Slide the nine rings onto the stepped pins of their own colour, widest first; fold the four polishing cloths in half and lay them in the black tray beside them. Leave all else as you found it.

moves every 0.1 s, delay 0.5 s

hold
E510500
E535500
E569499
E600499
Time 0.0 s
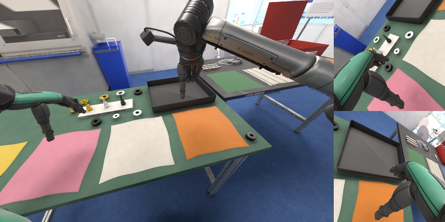C541 R510550346500600500519500598096t515488623i521606624m504606625r487607622l472604602e576529283 L414561315500600500480500402096t515512623i521394624m504394625r487393622l472396602e382576244 E512528

E617499
E615499
E593499
E559500
hold
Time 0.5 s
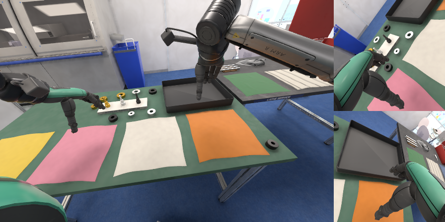C539 R536550341500600500541500591096t515488623i521606624m504606625r487607622l472604602e586529264 L435561331500600500459500409096t515512623i521394624m504394625r487393622l472396602e388576269 E525528

hold
hold
hold
hold
hold
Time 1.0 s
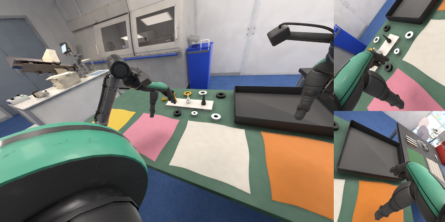C535 R579551313500600500577500564096t515488623i521606624m504606625r487607622l472604602e591530222 L485562348500600500423500436096t515512623i521394624m504394625r487393622l472396602e416577313 E551528

E498500
E482500
E454500
E420500
E391500
E372500
E367500
E378500
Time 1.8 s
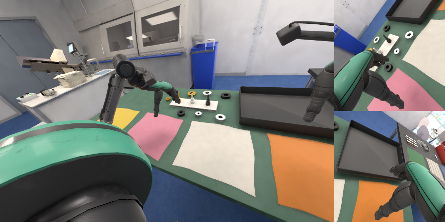C536 R577551315500600500575500566096t515488623i521606624m504606625r487607622l472604602e592530224 L482562348500600500425500434096t515512623i521394624m504394625r487393622l472396602e414577311 E550528

E404500
E440500
hold
hold
hold
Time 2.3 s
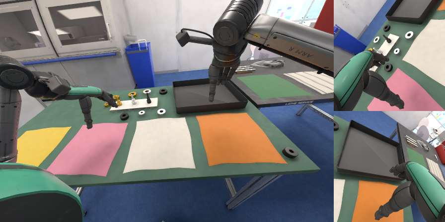C540 R517550345500600500525500597096t515488623i521606624m504606625r487607622l472604602e579529278 L419561320500600500474500403096t515512623i521394624m504394625r487393622l472396602e383576251 E516528

hold
hold
hold
hold
B502506507
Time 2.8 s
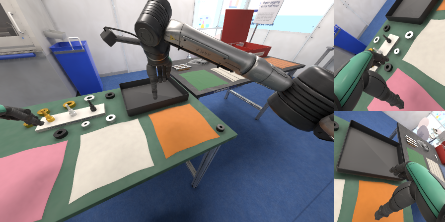C541 R486550347500600500499500600096t515488623i521606624m504606625r487607622l472604602e564529298 L399561296500600500501500400096t515512623i521394624m504394625r487393622l472396602e382576220 E500528

B505517521
B509530537
R493501501 B512541551
B513550561
B514556568
B515558571
B514556569
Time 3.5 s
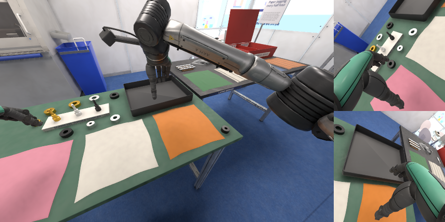C541 R486550347499600500499500600096t515488623i521606624m504606625r487607622l472604602e562529299 L398560296499600500501500400096t515512623i521394624m504394625r487393622l472396602e380576220 E500528

B513552563
B512544554
B510533541
B506520525
hold
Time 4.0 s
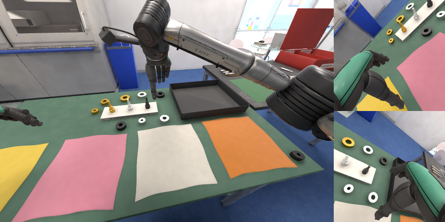C541 R486550346500600500499500600096t515488623i521606624m504606625r487607622l472604602e564529298 L399561296500600500501500400096t515512623i521394624m504394625r487393622l472396602e382576219 E500528

hold
hold
hold
hold
hold
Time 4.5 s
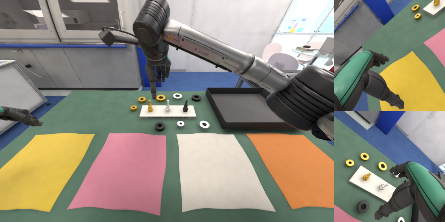C541 R486550346501600500499500600096t515488623i521606624m504606625r487607622l472604602e565529298 L399562296501600500501500400096t515512623i521394624m504394625r487393622l472396602e383576219 E500528

hold
hold
hold
hold
hold
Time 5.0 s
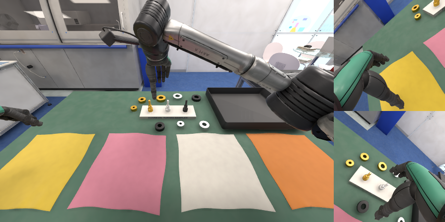C541 R486550347500600500499500600096t515488623i521606624m504606625r487607622l472604602e564529298 L399561296500600500501500400096t515512623i521394624m504394625r487393622l472396602e382576220 E500528

Rr500497501
Ri501500500m501500500r500476499l501488505
Ri502500500m502500500r501442481l504457504
Rr502439455l507437481
Ri502500500r503460449l506449456
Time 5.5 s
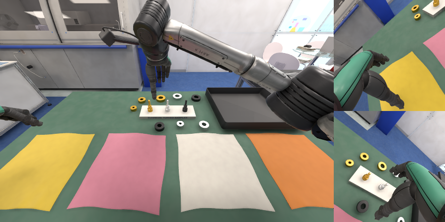C541 R486550347500600500499500600096t515488623i521606624m504606625r487607622l472604602e564529298 L399561296500600500501500400096t515512623i521394624m504394625r487393622l472396602e382576220 E500528

Rl503476456
Rl501498474
Rl500500494
R501500501t500503501i500493501m500496500r500501496l500501497
R503501506t500509501i500488501m500491500
